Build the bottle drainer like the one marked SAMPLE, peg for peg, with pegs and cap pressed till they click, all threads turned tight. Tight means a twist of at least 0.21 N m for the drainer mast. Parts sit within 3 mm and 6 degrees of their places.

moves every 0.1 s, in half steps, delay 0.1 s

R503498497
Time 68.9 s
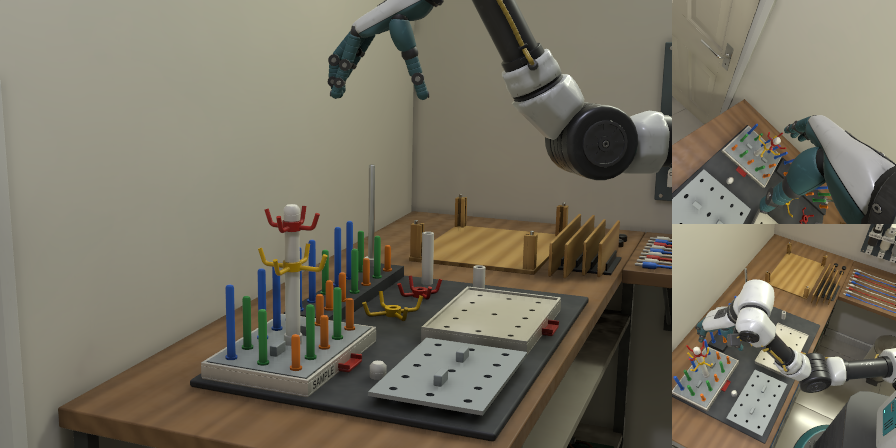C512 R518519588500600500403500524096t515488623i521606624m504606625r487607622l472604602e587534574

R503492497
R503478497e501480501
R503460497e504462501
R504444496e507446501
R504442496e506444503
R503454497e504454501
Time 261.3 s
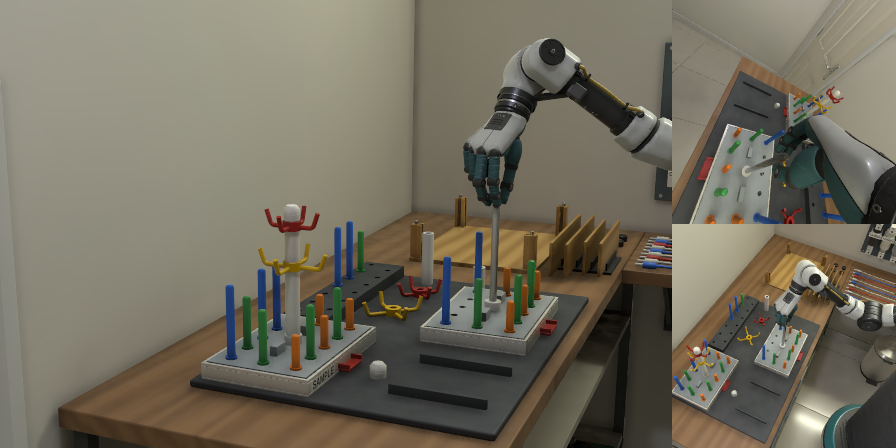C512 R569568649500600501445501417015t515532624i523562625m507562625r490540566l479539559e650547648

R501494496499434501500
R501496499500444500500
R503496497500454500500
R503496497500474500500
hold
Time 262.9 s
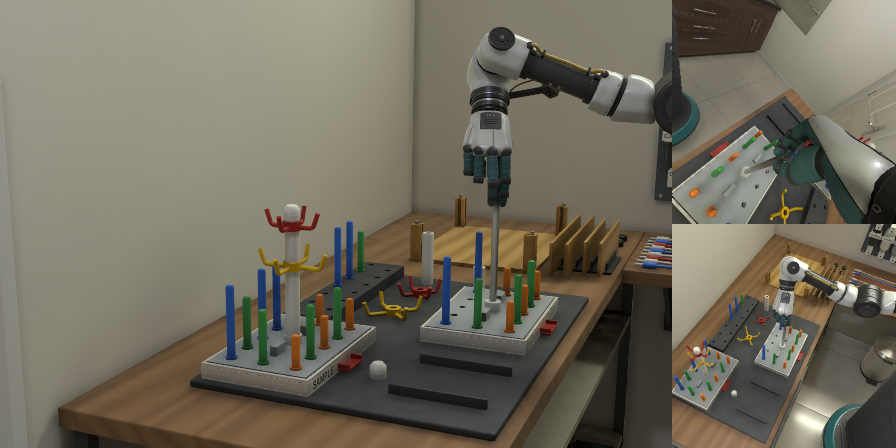C512 R569568649500600500487500401004t515538624i524556626m506557625r490540565l479539559e642529646

R504496498500516500500r500500497
R506496497501536501500t501511496i499492497m500494497r500500497l501501498
R506496497501550501500t501512496l501501498
R506496497500562500500t502514495i498492497m500493497r500500497l501501498
R506496497500572500500t503512496i498494498m500494497r500500497l500500498
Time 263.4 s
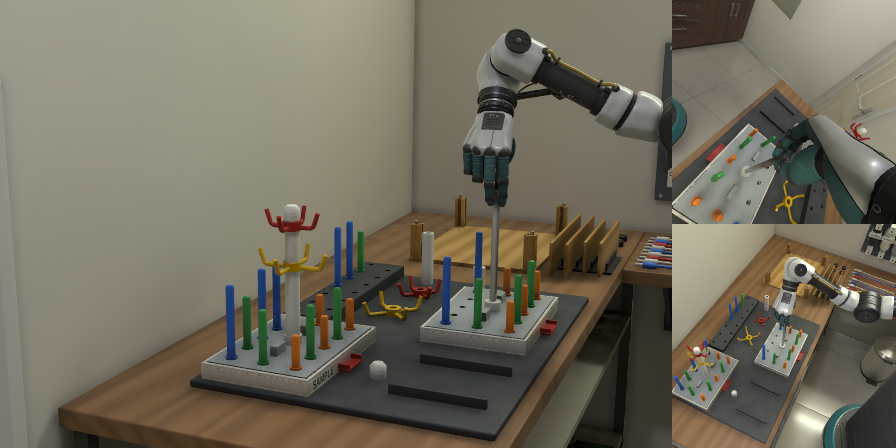C512 R569568649500600500462500407003t514538624i524554625m506557625r490540561l479540555e648543648

R504496496500582500500t504511496l500500498
R504496496500584500500m499493497r500501498l500500498
R504496496500586500500t505513496i498493498m499492497l500501498
R503496497500586500500t505511497i498494498r500501498
R503496497500586500500m500493497r499501499
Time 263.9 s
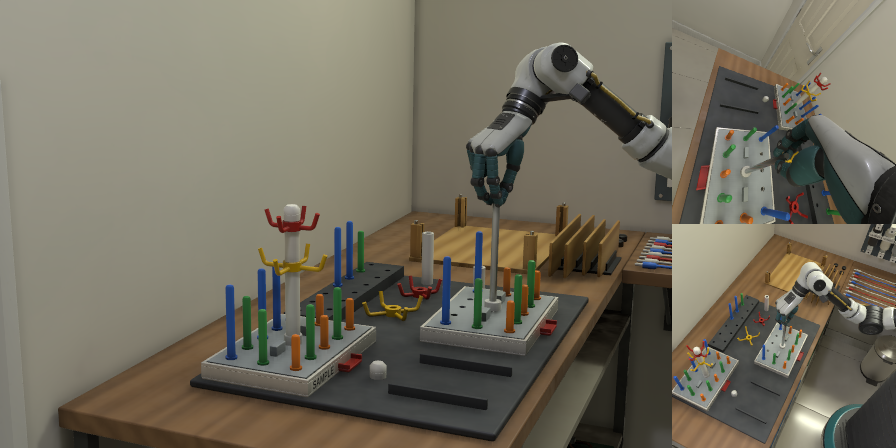C512 R570568649500600500411500454002t514539624i524555626m506557625r490541558l479541552e657559643

R503496497500584500500i498493497r499501499
R503496497500586500500r499502499
R504496496501586499500
R503496497501586499500
R503496497501586499500t505513495i498492497m500492496
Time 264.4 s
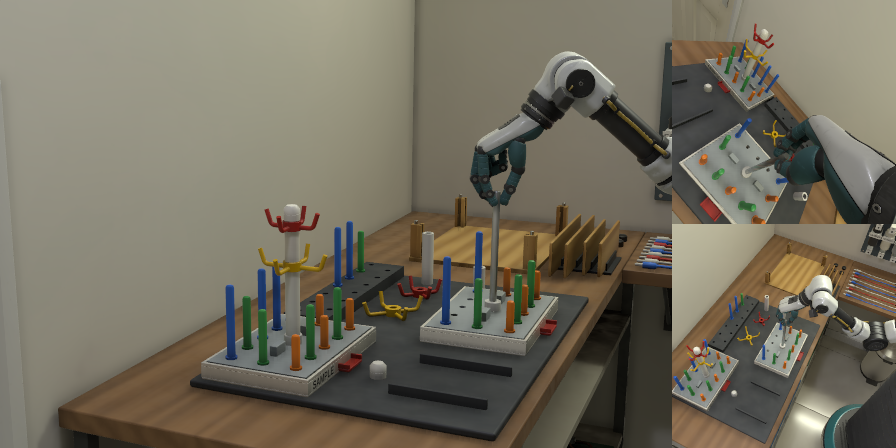C512 R570568648500600499403500526003t514539624i524555626m506557625r490543556l478541551e657563627

R503496497501586499500t505515494i498491496
R503496497503584500500i498490496m499491496
R503496497501584499500
R503496497501586499500t505513495i497492497m499492496
R501494499501586499500t502512495i497492497m500495497
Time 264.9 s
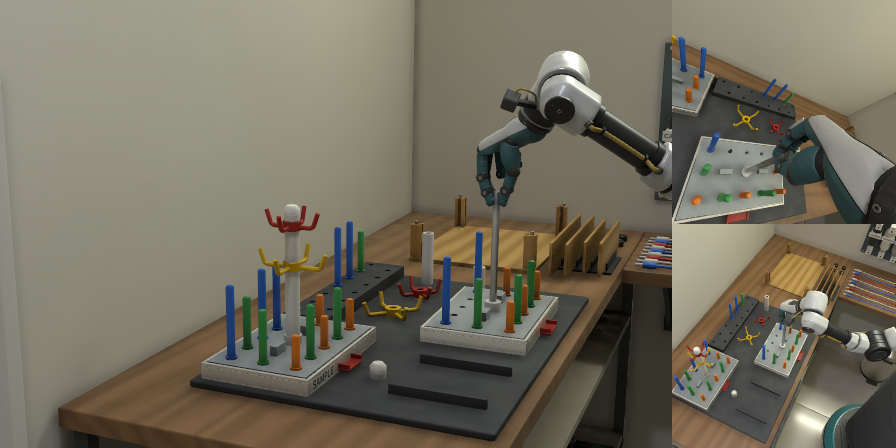C512 R569568648500600499446501584000t515540624i525555625m505555624r490543556l478541551e652556616

R501494499500586500500t502513495
R501494499500584500500t502515495i498491497m500495498
R503494500501578501500
R504494498501564501500t503513495
R504494498500538500500t503514495
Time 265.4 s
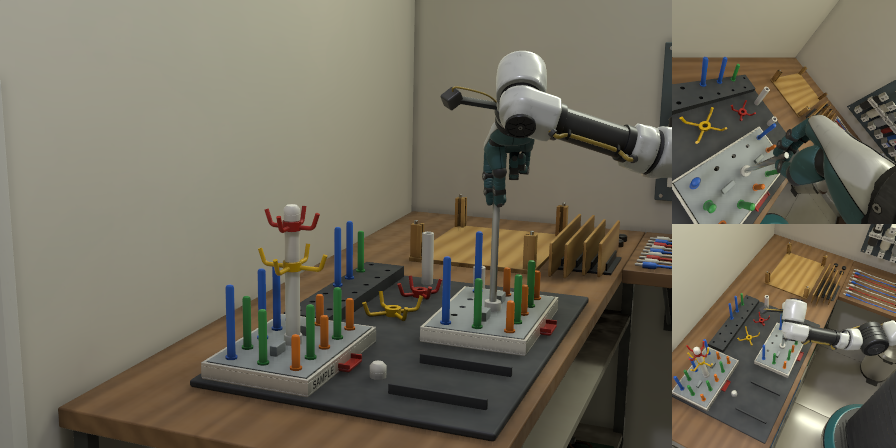C512 R569568648500600500514500599000t513540624i525555626m505556625r490543556l478541551e643538615

Rt504515494m500494497
hold
hold
Rt502509497i498495498m500496498
R506494500t500501500i500499500m500499500
Rt500498500i500502500m500502500
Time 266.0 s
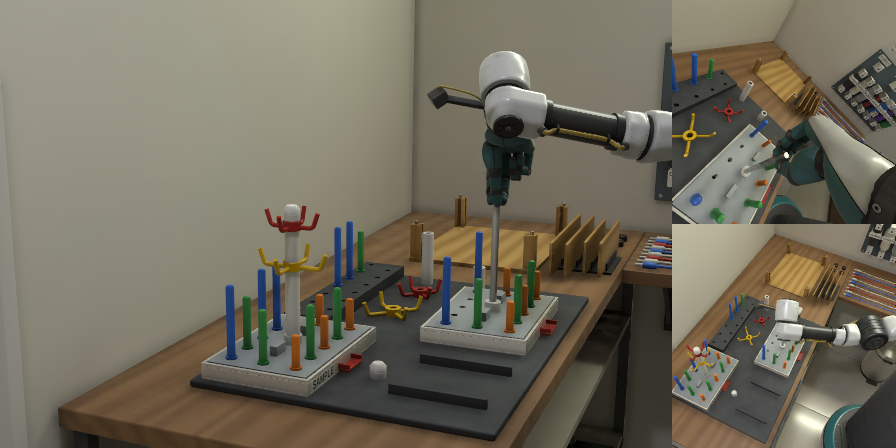C512 R569568648500600500525500597001t513539624i525555626m505556625r490543556l478541551e641536615

Rt500497500i500504500m500504500
Rt500495500i500507500m500506500r500499501l500499501
Rt501495500i500506499m500504500r500499502l501498503
Ri499504499m501502500r500498506l500498505
Rt502498500i499501500r500499504
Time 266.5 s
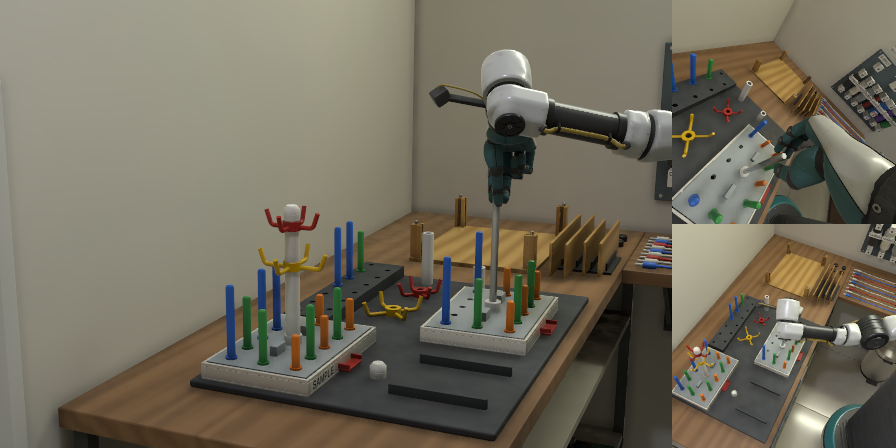C512 R569567648500600500525500597014t514533624i525562625m505561625r490542558l479540553e641536616

R500498497500488500500r501498504
R503498497500460500500r500498503l501500502
R506498497500434500500r500499503
R506498497500418500500l501500502
R504496498501412501500r500501502l500500502
